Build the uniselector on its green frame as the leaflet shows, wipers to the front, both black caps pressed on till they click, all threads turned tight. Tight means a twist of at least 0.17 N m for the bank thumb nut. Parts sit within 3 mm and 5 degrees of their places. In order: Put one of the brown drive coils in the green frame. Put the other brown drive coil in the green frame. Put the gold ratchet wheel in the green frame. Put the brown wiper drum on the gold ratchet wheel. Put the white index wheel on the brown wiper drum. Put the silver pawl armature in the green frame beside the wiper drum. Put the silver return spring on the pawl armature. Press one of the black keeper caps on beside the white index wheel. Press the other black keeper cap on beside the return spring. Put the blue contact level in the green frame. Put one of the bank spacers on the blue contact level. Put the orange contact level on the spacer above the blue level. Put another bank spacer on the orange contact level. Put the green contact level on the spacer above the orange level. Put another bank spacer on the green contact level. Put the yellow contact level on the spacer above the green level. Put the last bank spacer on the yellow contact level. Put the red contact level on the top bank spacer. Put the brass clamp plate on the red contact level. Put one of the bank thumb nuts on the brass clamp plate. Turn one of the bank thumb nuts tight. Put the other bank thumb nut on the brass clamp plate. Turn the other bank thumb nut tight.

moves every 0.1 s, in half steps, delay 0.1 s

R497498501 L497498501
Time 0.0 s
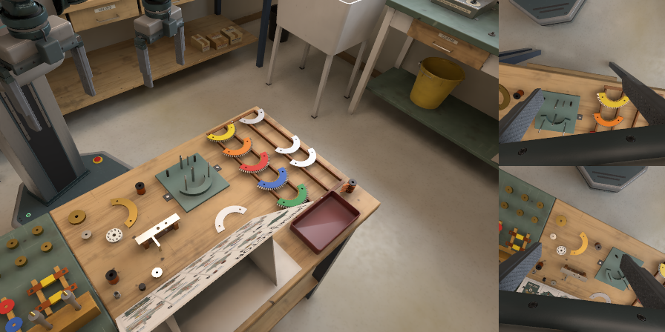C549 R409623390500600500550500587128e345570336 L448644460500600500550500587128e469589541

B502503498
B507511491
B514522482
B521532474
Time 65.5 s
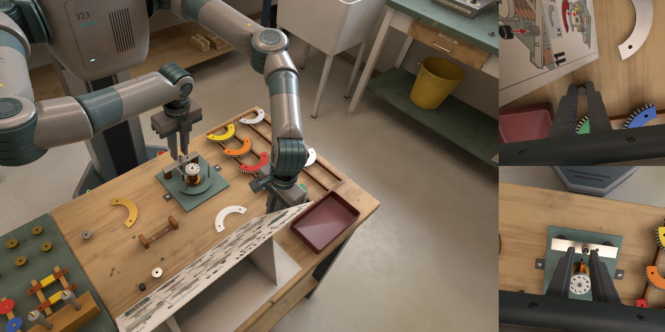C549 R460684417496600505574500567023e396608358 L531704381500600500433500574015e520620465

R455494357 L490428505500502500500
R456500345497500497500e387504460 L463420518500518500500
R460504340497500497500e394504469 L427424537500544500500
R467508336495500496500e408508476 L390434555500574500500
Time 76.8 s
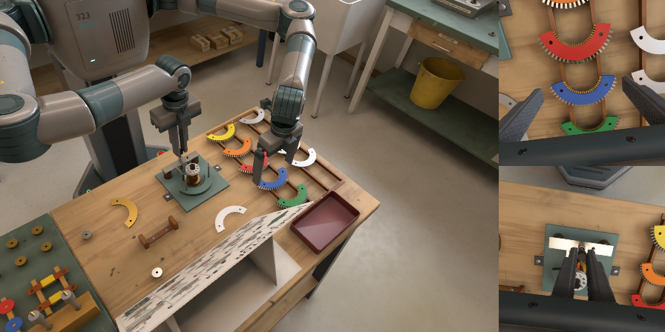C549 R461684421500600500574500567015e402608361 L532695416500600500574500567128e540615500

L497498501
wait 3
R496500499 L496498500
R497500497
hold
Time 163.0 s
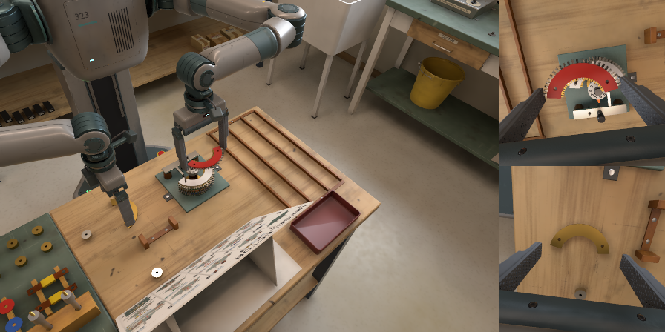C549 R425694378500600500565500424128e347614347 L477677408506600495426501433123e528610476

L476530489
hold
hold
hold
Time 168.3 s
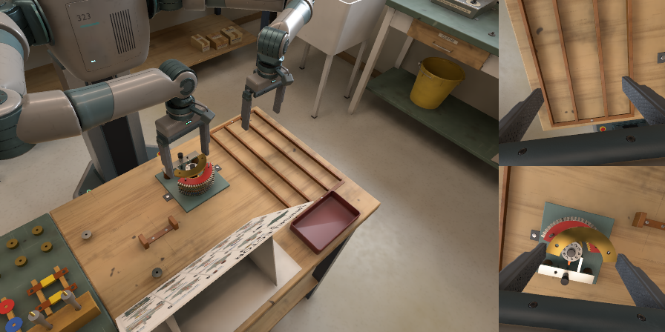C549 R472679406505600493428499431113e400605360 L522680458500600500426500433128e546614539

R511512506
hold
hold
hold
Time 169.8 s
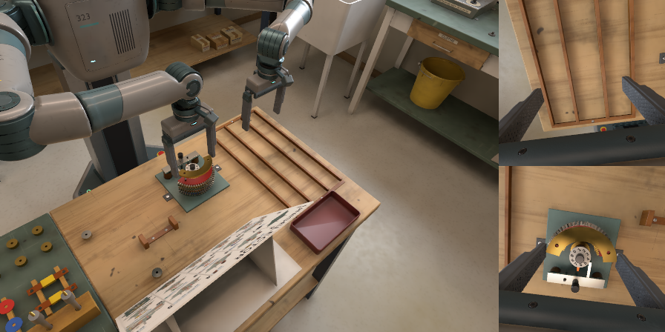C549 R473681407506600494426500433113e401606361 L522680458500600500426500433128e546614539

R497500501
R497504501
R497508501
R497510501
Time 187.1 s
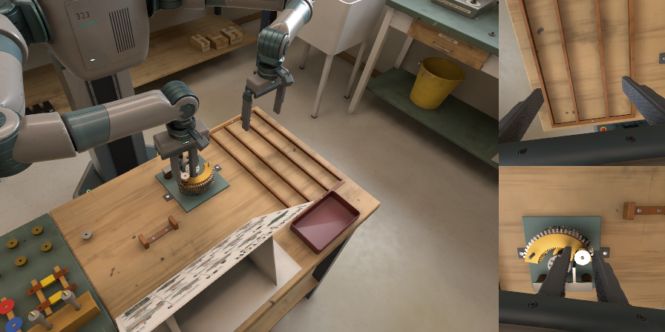C549 R468686398500600499430499429034e394613357 L522680458500600500426500433128e546613539

R498498499500356500500
R497498501502356501500
R497498501502356501500
R497498501500356500500e501500498
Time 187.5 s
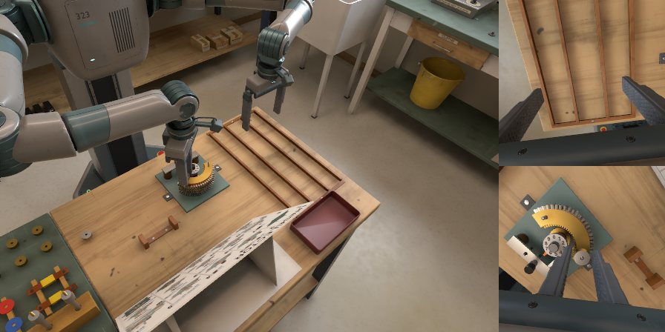C549 R468686398500600500506500400034e394614357 L522680458500600500426500433128e546613539

R496498499500356500500
R496498499500354500500
R498498499500354500500
R497498501500356500500e501500498
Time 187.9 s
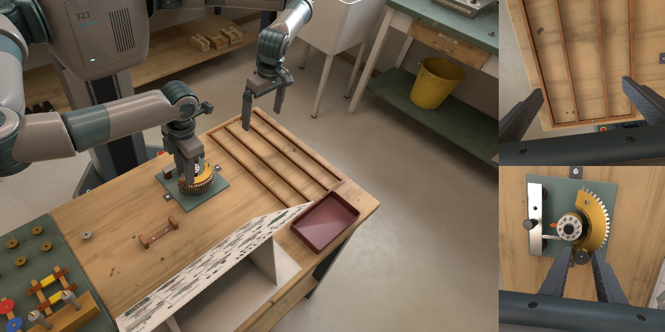C549 R468685398500600500578500438034e394614357 L522680458500600500426500433128e546613539

R497500501500356500500
R497500501500356500500
R497498501500354500500
R498498499500356500500
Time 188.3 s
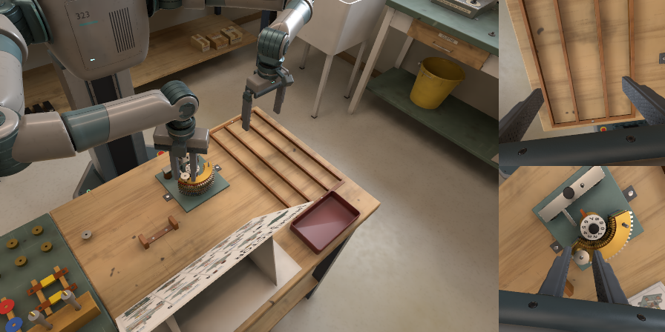C549 R468686398500600500599500516034e394613357 L522680458500600500426500433128e546613539

R498498499500356500500e503498499
R498498499500356500500
R497498501500354500500
R497498501500354500500
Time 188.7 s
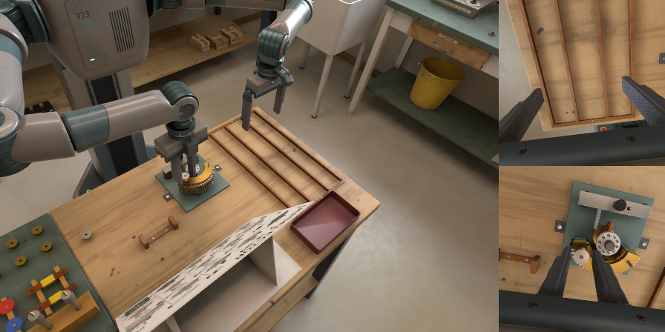C549 R468686398500600500554500584034e394613357 L522680458500600500426500433128e546613539

R496498500500354500500
R496498500500360500482
R497498501500398500500
R497498501500442500500
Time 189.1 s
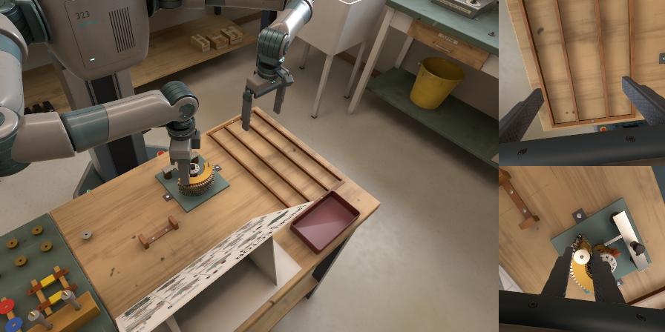C549 R468686398500600500475500597024e394613357 L522680458500600500426500433128e546613539

hold
R498498499500500500492
R498498499500542500500e503498499
R498498499500588500500
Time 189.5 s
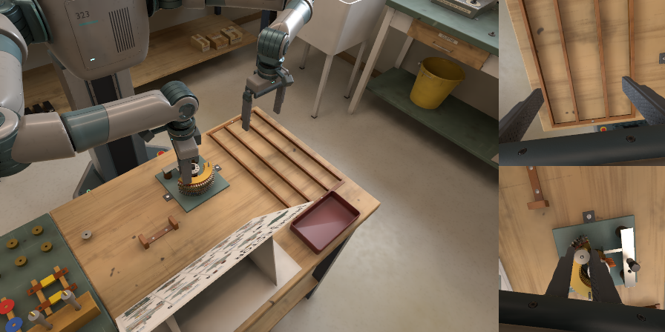C549 R468686398500600500462500592024e394613357 L522680458500600500426500433128e546613539

R498500499500624500500
R497500501500638500500
R497500501500642500500e504500501
R497500501500644500500
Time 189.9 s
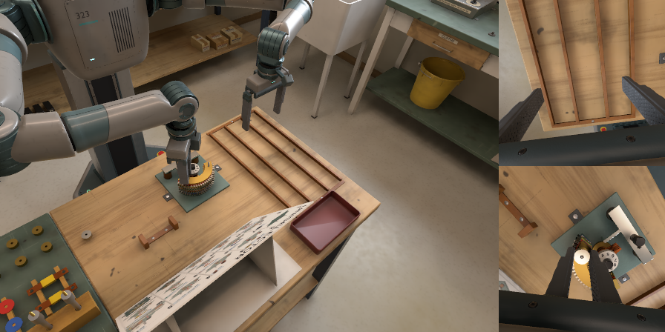C549 R468686398500600500528500596024e394613357 L522680458500600500426500433128e546613539

R497500501500646500500
R497500501500646500500
R497500501500646500500
R497500501500644500500e504502501
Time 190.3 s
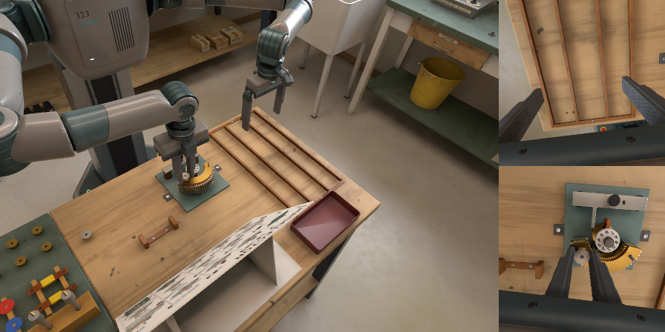C549 R468686398500600500590500543024e394613357 L522680458500600500426500433128e546613539

R499500502500644500500
R499500502500644500500
R499500502500646500500
R499500502501646498500
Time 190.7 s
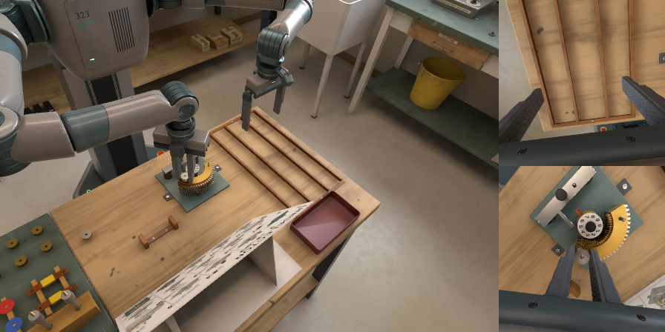C549 R468686398500600500593500462024e394613357 L522680458500600500426500433128e546613539

R499500502501644498500e502502501
R499500502501644498500
R499500502500644500500
R499500502498646499500
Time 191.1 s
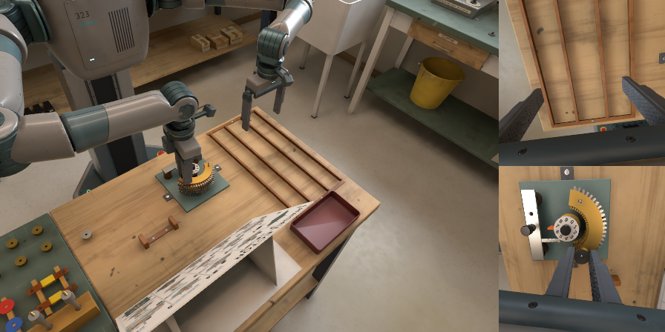C549 R467686398500600500534500406024e394614357 L522680458500600500426500433128e546613539

R500500500498646499500
R500500500498646499500e504502501
R500500500499644497500
R500500500499644497500
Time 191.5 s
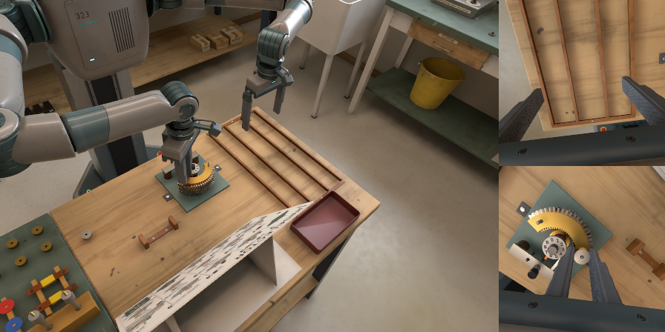C549 R468686398499600500453500412024e394614357 L522680458500600500426500433128e546613539

R500500500498644499500
R500500500500646500500e504500501
R500500500500646500500
R500500500500646500500
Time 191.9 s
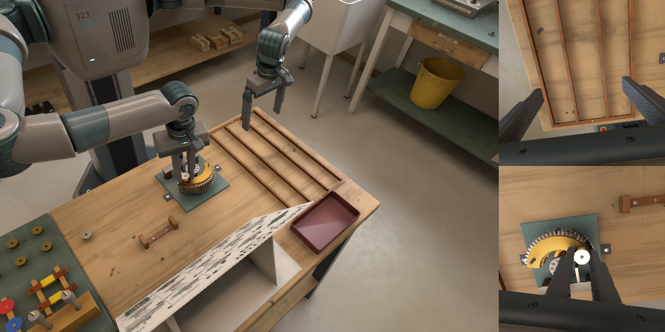C549 R468686398500600500403500476024e394614357 L522680458500600500426500433128e546613539

R500500500500644500500
R498500499500640500500
R498500499500602500500
R498500499500558500500
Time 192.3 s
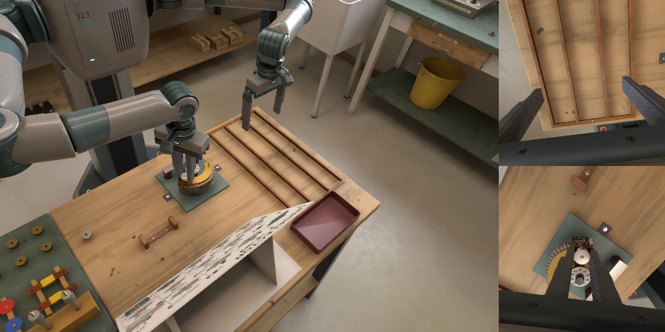C549 R468686398500600500416500554024e394614357 L522680458500600500426500433128e546613539

hold
hold
hold
hold
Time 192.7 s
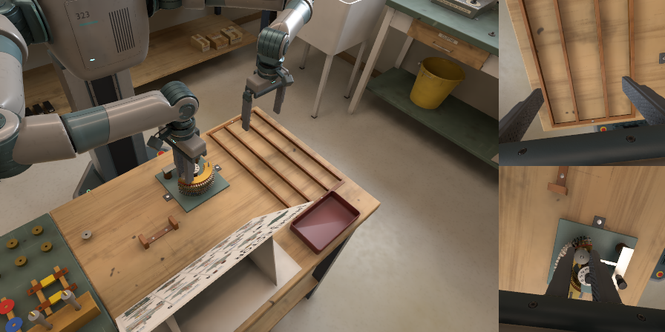C549 R468686398500600500426500567024e394615357 L522680458500600500426500433128e546613539

R498500499500454500511
R498500499500408500500
R498500499500370500500
R497498501500358500500e504494501
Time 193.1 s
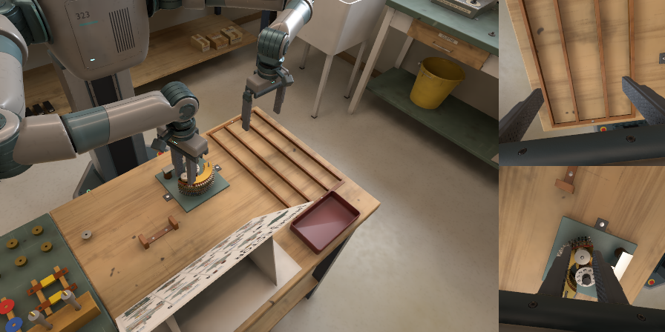C549 R468686398500600500409500542035e394615357 L522680458500600500426500433128e546613539

R497498501500356500500
R497496501501356498500
R497498501501356498500
R497498501501356498500
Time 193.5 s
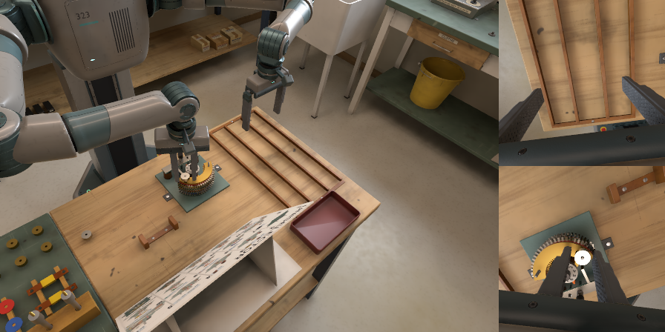C549 R468686398500600500408500462035e394614357 L522680458500600500426500433128e546613539

R497498501500356500500
R498498499500354500500
R498498499500354500500e504496501
R496500499500354500500
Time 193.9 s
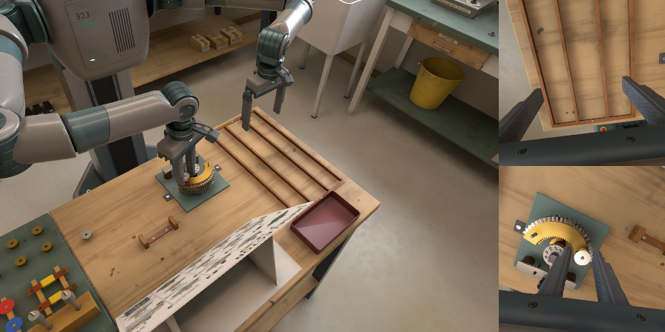C549 R468686398500600500467500406035e394614357 L522680458500600500426500433128e546613539

R496498500500356500500
R497498501500356500500
R497498501501356498500
R497498501501356498500
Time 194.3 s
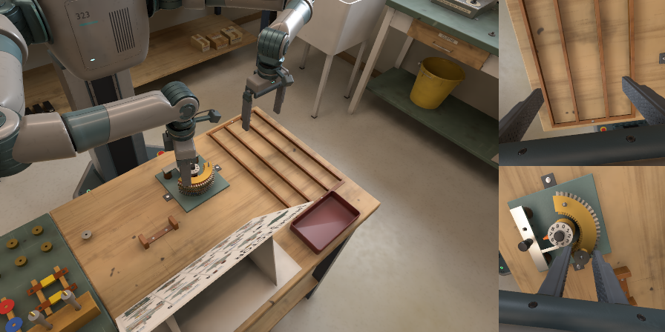C549 R468686398500600500548500412035e394614357 L522680458500600500426500433128e546613539

R497498501500356500500e501498498
R498498499500356500500
R498498499500354500500
R497498501500354500500
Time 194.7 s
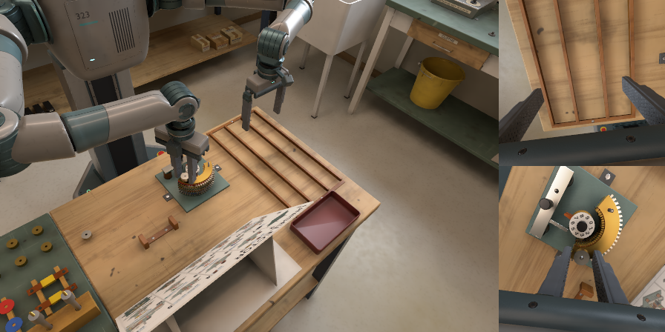C549 R468686398500600500597500476035e394613357 L522680458500600500426500433128e546613539

R497498501500356500500
R497498501500356500500
R498500499500356500500e503498499
R498500499500354500500
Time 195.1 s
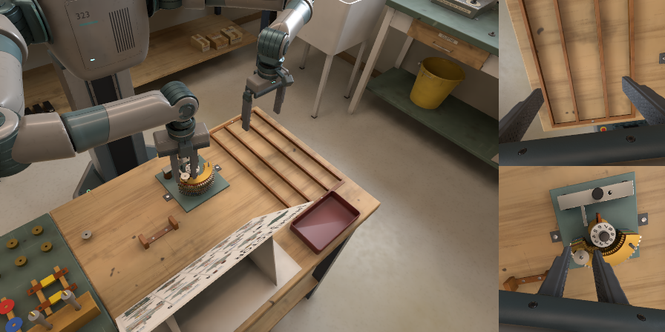C549 R468686398500600500583500556035e394614357 L522680458500600500426500433128e546613539

R498498499500354500500
R497498501500356500500
R496498500500356500500
R496498500500364500482
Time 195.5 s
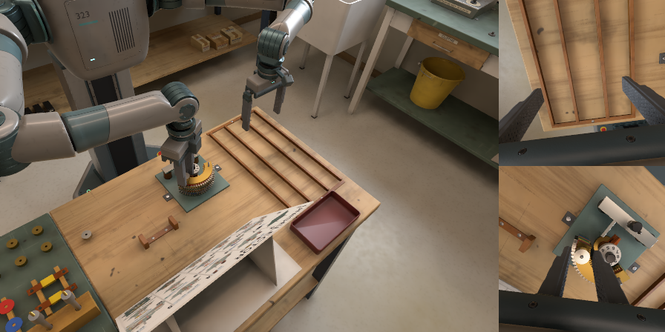C549 R468686398500600500513500599035e394613357 L522680458500600500426500433128e546613539

R497498501500402500500
R497498501498446499500
hold
R498498499500502500500
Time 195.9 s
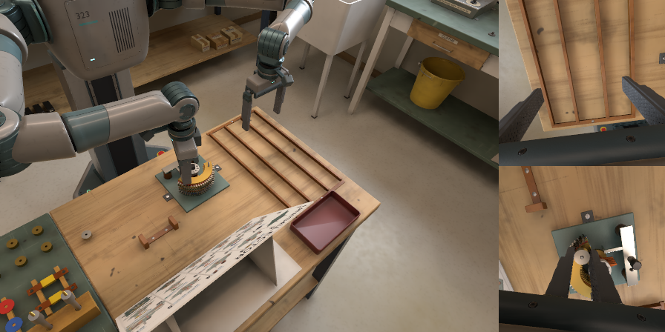C549 R468686398500600500463500593024e394613357 L522680458500600500426500433128e546613539

R498498499500546500491e501498498
R498498499501592498500
R498498499501626498500
R497498501500640500500
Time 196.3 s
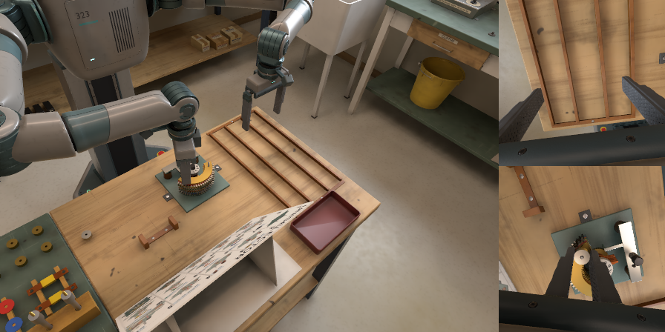C549 R468686398500600500490500600024e394613357 L522680458500600500426500433128e546613539

R497498501500644500500e503502499
R497498501500644500500
R497498501500644500500
R497498501500644500500
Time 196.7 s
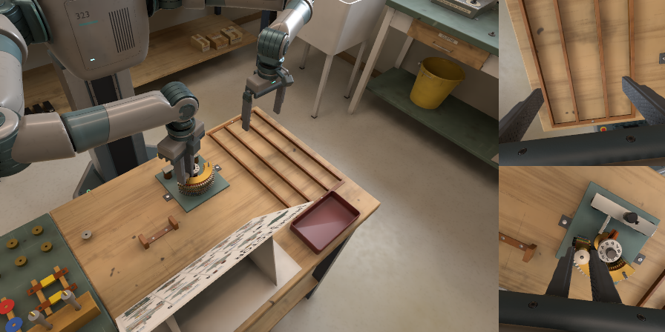C549 R468686398500600500566500575024e394613357 L522680458500600500426500433128e546613539

R497498501500644500500e504502501
R497498501500646500500
R499498502500646500500
R499498502500646500500
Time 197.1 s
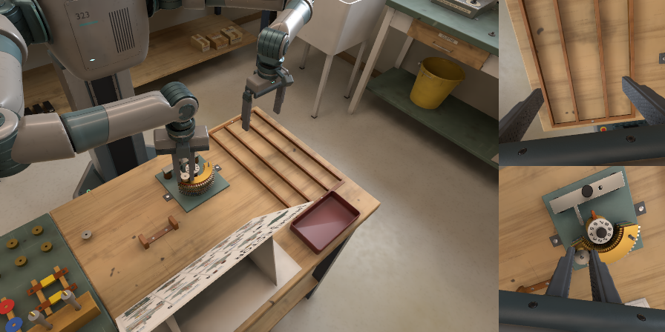C549 R468686398500600500600500501024e394614357 L522680458500600500426500433128e546613539

R499500502500644500500e504500501
R499500502500644500500
R499500502500644500500
R499500502500646500500
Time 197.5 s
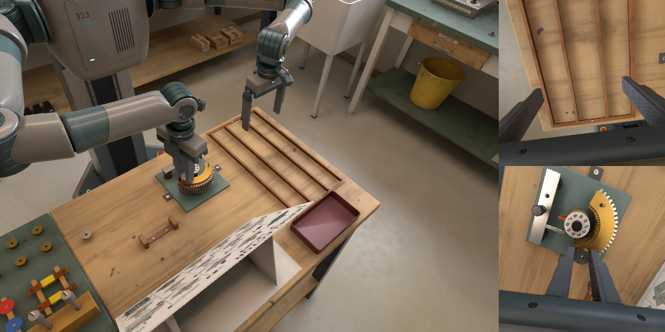C549 R468686398500600500568500426024e394613357 L522680458500600500426500433128e546613539

R499500502500646500500
R499500502500646500500
R500500500498644499500e504500501
R500500500498644499500
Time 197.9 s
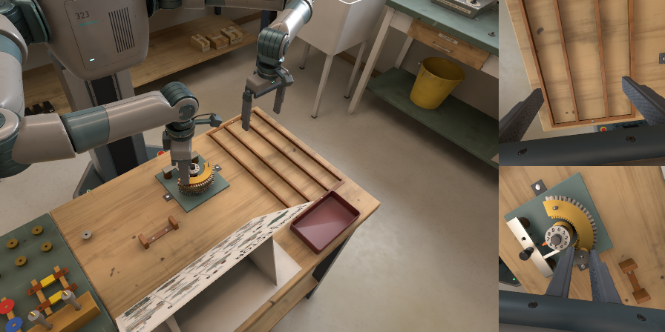C549 R468686398499600500490500400024e394614357 L522680458500600500426500433128e546613539

R500500500498644499500
R500500500498646499500
R500500500498646499500
R500500500498644499500
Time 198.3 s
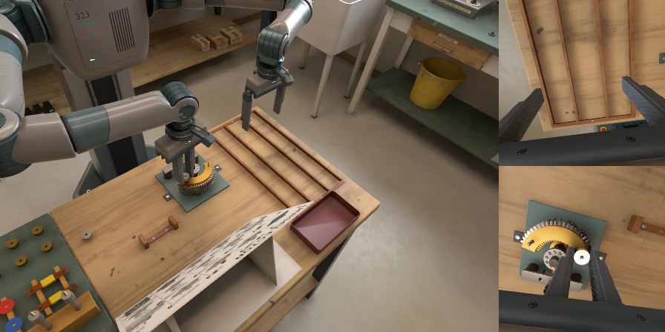C549 R468686398499600500420500441024e394614357 L522680458500600500426500433128e546613539

R500500500498644499500e504498501
R500500500498644499500
R500500500500646500500
R498500499500638500500
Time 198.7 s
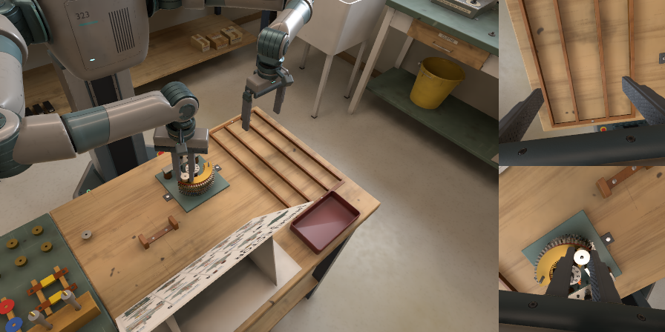C549 R468686398500600500402500520024e394614357 L522680458500600500426500433128e546613539

R498500499501598498500
R498500499500554500500
hold
hold
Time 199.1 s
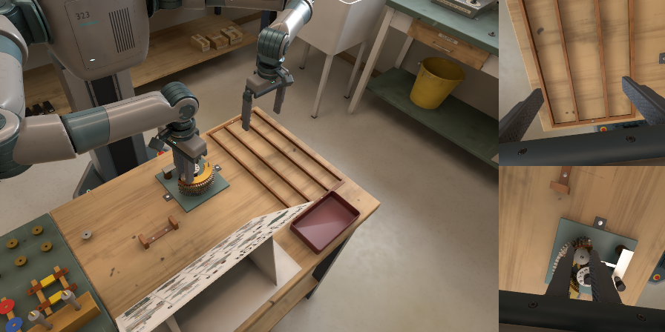C549 R468686398500600500425500567024e394615357 L522680458500600500426500433128e546613539

hold
hold
R498500499500454500511
R498500499500406500500
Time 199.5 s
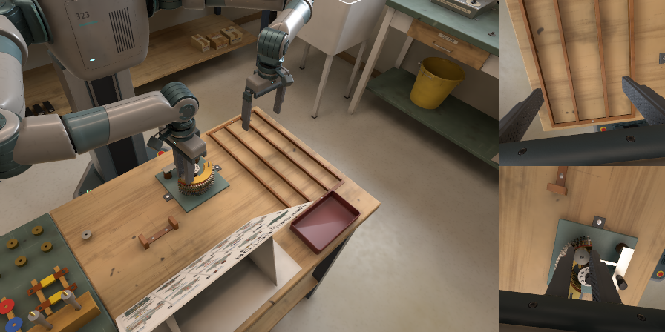C549 R468686398500600500426500567024e394615357 L522680458500600500426500433128e546613539

R497500501500370500500
R497498501500358500500
R497496501501356498500e502492501
R497496501501356498500
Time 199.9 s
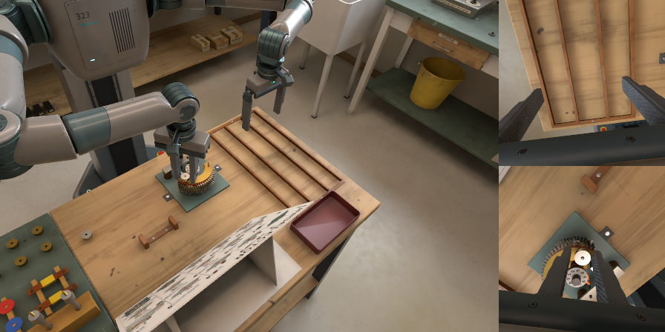C549 R468686398499600500400499502035e394615357 L522680458500600500426500433128e546613539

R498498499501356498500
R497498501500356500500
R498500499500356500500
R497498501500356500500
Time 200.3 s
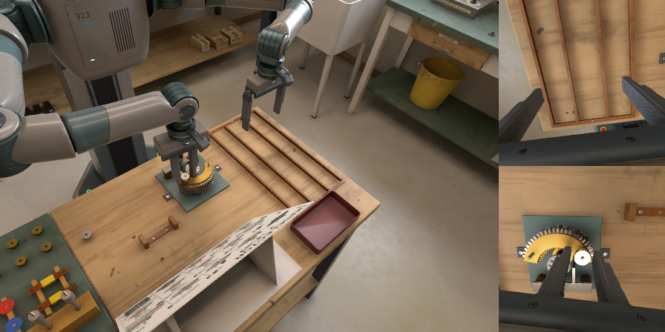C549 R468686398500600500431500428035e394614357 L522680458500600500426500433128e546613539

R497498501500354500500
R497498501501354498500
R497498501501354498500e502496501
R496498499500356500500
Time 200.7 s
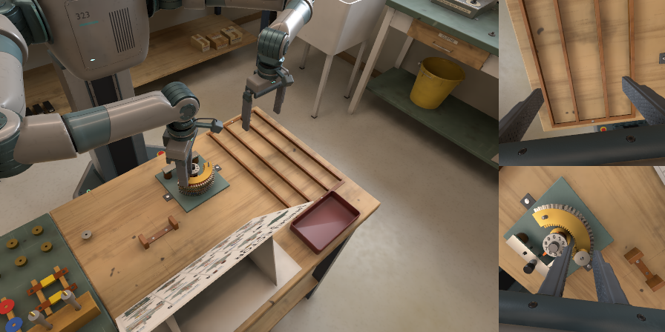C549 R468686398500600500508500400035e394614357 L522680458500600500426500433128e546613539

R496498499500356500500
R497498501500356500500
R497498501500356500500
R497498501500356500500
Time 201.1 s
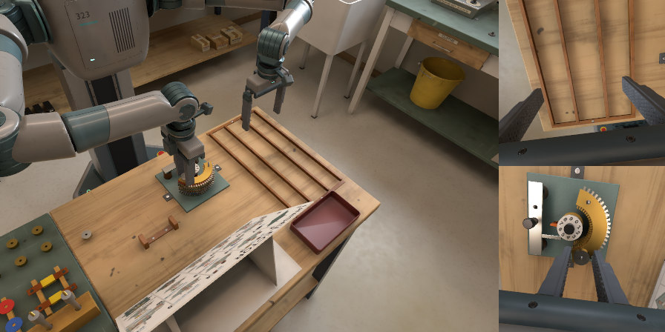C549 R468686398500600500579500439035e394614357 L522680458500600500426500433128e546613539

R497498501500354500500
R498500499500354500500e504500501
R498500499500354500500
R498498499500356500500
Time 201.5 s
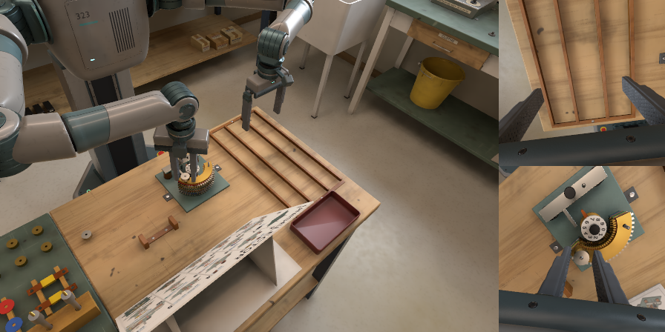C549 R468686398500600500598500518035e394613357 L522680458500600500426500433128e546613539

R497498501500356500500
R497498501500356500500
R496498500500356500500
R496498499500356500500e503498499
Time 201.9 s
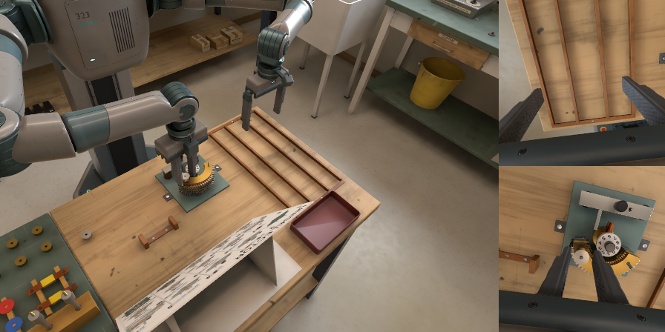C549 R468686398500600500553500585035e394614357 L522680458500600500426500433128e546613539

R498498499500354500500
R498498499500362500482
R497498501500402500500
R497498501500446500500
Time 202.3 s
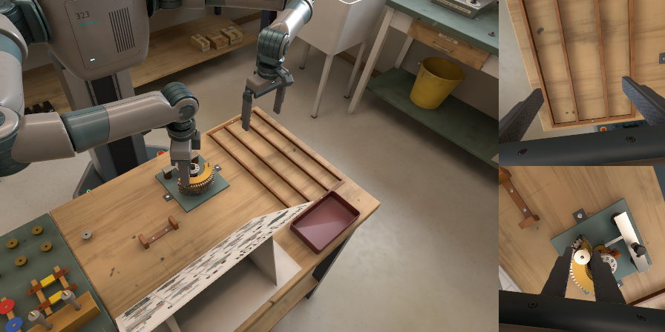C549 R468686398500600500474500597024e394613357 L522680458500600500426500433128e546613539

hold
R498498499500502500492
R498498499500546500500
R498498499500592500500
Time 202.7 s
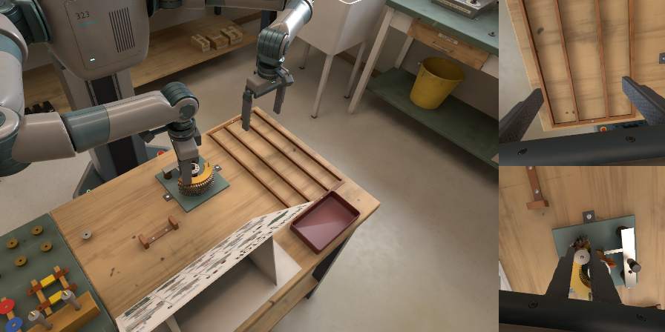C549 R468686398500600500462500593023e394613357 L522680458500600500426500433128e546613539

R497500501500626500500e503500499
R497500501500640500500
R497500501500644500500
R497500501500644500500
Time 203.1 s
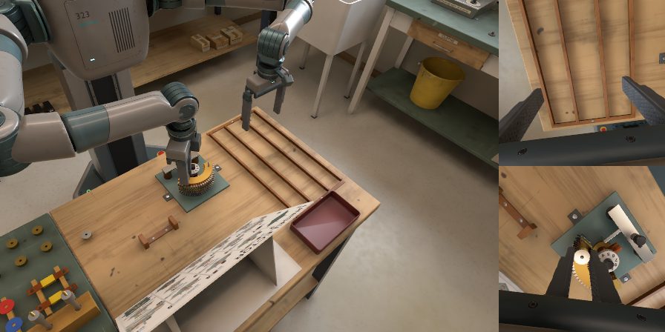C549 R468686398500600500530500595023e394613357 L522680458500600500426500433128e546613539

R497500501500644500500
R497500501500644500500e503502499
R497500501500646500500
R497500501500646500500
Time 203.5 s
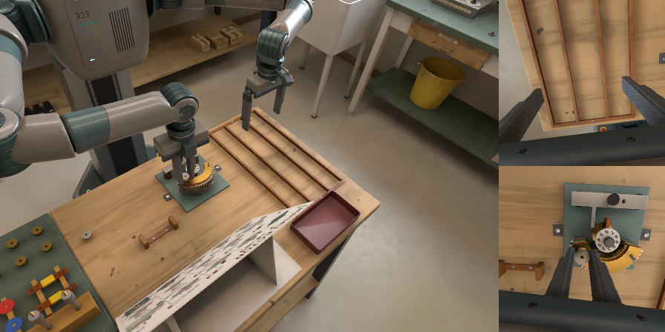C549 R468686398500600500591500542023e394613357 L522680458500600500426500433128e546613539

R499500502500646500500
R499500502500644500500
R499500502500644500500e504500501
R499500502500644500500
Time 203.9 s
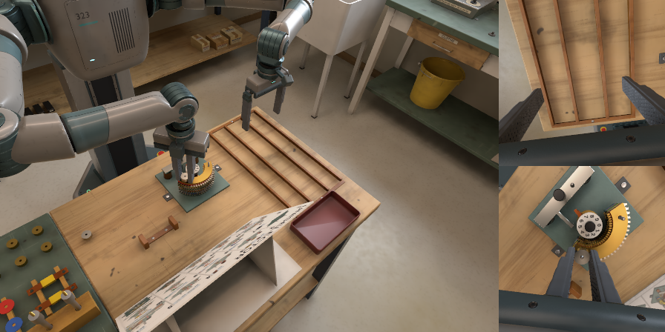C549 R468686398500600500592500460023e394614357 L522680458500600500426500433128e546613539

R499500502500646500500
R499500502500646500500
R501500503499646497500
R501500503499644497500
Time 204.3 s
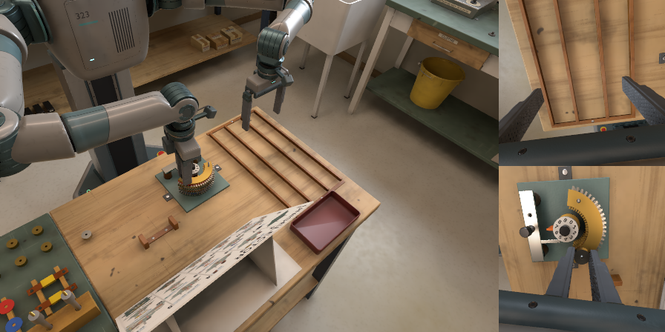C549 R467686398499600500531500405023e394614357 L522680458500600500426500433128e546613539

R502500501499644497500
R502500501501644498500e502502501
R500500500501646498500
R500500500500646500500
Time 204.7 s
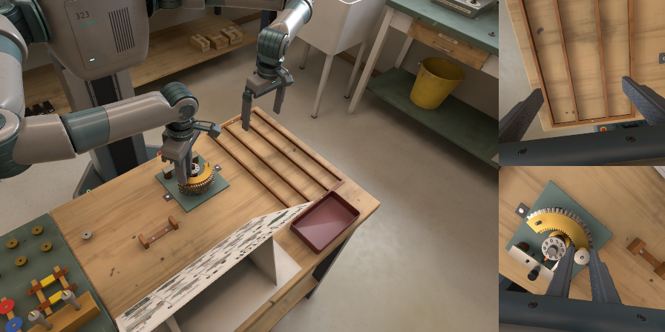C549 R467686398500600500451500413023e394614357 L522680458500600500426500433128e546613539

R500500500500646500500
R500500500498644499500
R500500500498644499500
R500500500498644499500e502502501
